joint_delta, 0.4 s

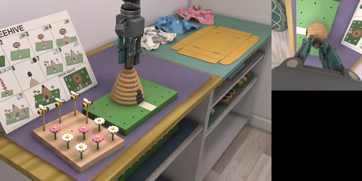R joints 152 2 1 106 -3 -46 114, 715 -231 945, -1 0 -100, 93 -38 0, 28. Torso joints 495. Camera 350 752 1414, 28 -83 -49, -94 -35 5

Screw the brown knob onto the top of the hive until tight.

R499492493501515503523486
